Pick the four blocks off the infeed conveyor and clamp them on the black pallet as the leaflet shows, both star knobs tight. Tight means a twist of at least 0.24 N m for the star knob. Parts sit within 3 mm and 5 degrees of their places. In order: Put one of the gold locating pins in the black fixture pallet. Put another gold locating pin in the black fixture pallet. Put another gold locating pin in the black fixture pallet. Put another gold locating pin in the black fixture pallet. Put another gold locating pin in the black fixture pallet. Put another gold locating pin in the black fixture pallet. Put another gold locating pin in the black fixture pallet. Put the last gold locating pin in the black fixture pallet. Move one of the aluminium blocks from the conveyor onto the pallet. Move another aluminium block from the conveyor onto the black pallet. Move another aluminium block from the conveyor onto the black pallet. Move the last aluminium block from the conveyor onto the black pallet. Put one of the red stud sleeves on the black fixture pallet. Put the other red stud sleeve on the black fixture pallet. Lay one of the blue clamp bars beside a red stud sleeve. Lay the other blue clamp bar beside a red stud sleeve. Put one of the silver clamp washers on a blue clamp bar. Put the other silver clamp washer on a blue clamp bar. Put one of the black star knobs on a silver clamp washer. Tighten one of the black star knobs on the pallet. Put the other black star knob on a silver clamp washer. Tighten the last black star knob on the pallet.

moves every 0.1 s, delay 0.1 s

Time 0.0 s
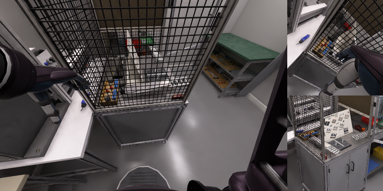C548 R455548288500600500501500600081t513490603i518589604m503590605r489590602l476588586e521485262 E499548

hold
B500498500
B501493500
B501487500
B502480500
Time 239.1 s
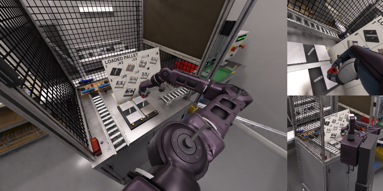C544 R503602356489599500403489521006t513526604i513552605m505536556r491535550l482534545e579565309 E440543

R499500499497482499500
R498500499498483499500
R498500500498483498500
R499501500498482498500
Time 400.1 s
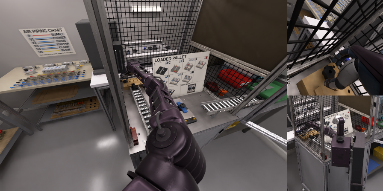C544 R466616419491599510436486576044t512511605i520567605m505567605r492534556l482533549e518578340 E440543

R500505498
hold
hold
Rt500505500i500495500m500495500
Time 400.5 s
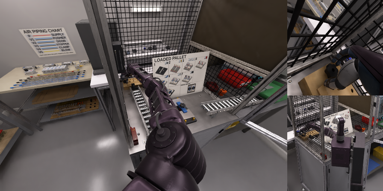C544 R465618420491599510436486576044t512511604i520567605m505567605r492534556l482533549e517578340 E440543

hold
Rt500505500i500495500m500495500
Rt500505500i500495500m500495500
Ri500495500m500495500
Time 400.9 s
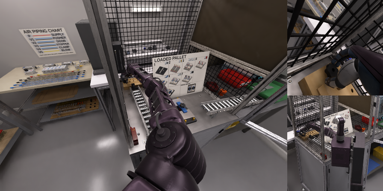C544 R465619420491599510436486576034t513515605i520562605m505562605r492534556l482533549e517578340 E440543

Rt500499500i500495500m500495500
Rt500504499i500499499m500499499
Rt501509498i500497499m500498498r500500498l501500499
Rt501515497i500496499m500496498l501500498
Rt501513498i499495499r500500497
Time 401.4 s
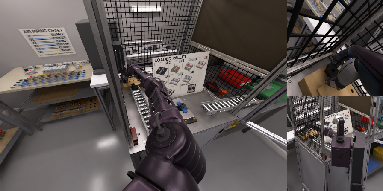C544 R465619420491599510436486576031t513516604i520560605m505560605r492534555l482533549e517579340 E440543

Ri499494499m500494499l500500498
Ri499493499r500500498l500500498
Rr500500498
hold
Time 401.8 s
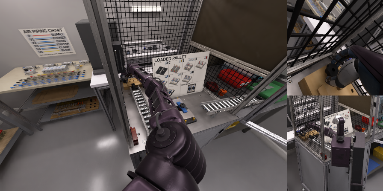C544 R465619420491599510436486576030t513517604i520560605m506560605r492534552l482533546e517579340 E440543

Rr500500498l500501498
R500493498
R500482498t501508499i499496499m499496499r500500498
R505475496500503500500r500501498l500501498
R513475494500508500500
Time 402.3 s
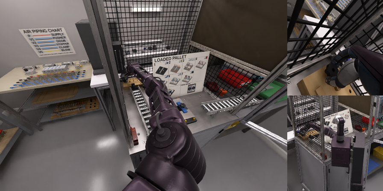C544 R466614419491599510437486576030t513517605i520560605m505560605r492534549l482534544e520576340 E440543

R522480493500513500500t501509498m500496499
R527484492500516500500t501511498i500495499r500501499
R530487487500515500500t500512498i500494499m500495499
R534488478500511500500
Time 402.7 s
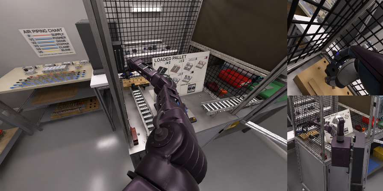C544 R474607417493599512450486586030t513517604i519560605m505560605r492535548l482535543e530574340 E440543

R531489468500503500500m500494498r500501499
R523493459500492500500
R517496454499485500500e533431483
R515498454499483500500e524443480
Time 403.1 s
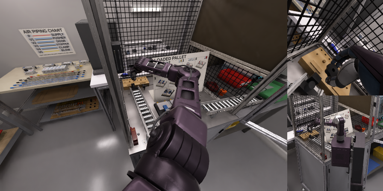C544 R486603404494599514454485588030t512517605i520559605m505559605r492536547l482535543e551556334 E440543

R516499457499483500500
R517500459498482500500
R517499461498482500500
R517499463499482500500
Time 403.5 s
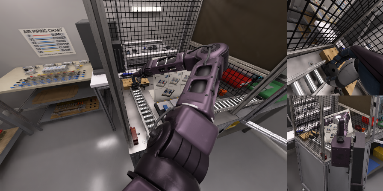C544 R492602385491599511433486573030t512517605i520559605m505559605r492536547l482535543e559534326 E440543

R516499465500483500500
R515500466500484501500
R512500470500485501500
R508500477500488500500t502512498
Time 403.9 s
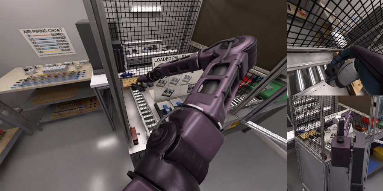C544 R500602368488599508416486552030t512517605i520559605m505559605r492536547l482535543e571532314 E440543

R504500486500492500500
R500500494
Rt501509498i499496499m500497499
Rt500509498
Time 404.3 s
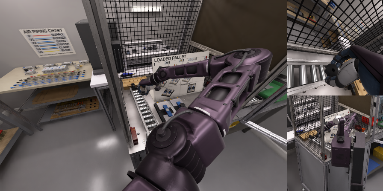C544 R502602363487599507411486544030t513517605i520559605m505559605r492536547l482535543e574535311 E440543

hold
hold
hold
R498500500
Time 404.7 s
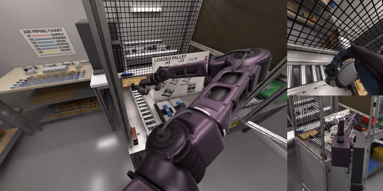C544 R502602363487599507411486544030t513517604i520560605m505560605r492536547l482535543e574535312 E440543

hold
R498500500
hold
hold
B499500499
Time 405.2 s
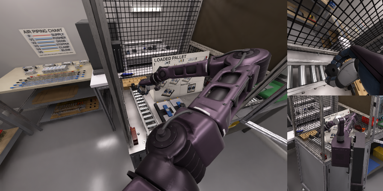C544 R502602364487599507411486544030t513517604i520560605m505560605r492536547l482535543e574535312 E440543

B491504491
B477510476
B464516462
B458518455
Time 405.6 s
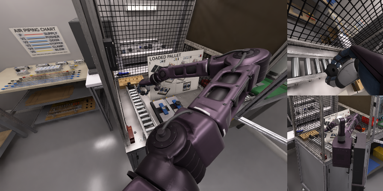C544 R502603363488599506411486544030t513517604i520560605m505560605r492536547l482535543e576535310 E440543

B459518456
B468515466
B481509480
hold
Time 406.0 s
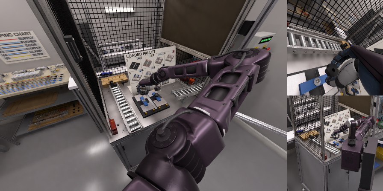C543 R501602364487599507411485544030t513517604i520560605m505560605r492536547l482535543e572536314 E440543

hold
hold
hold
hold
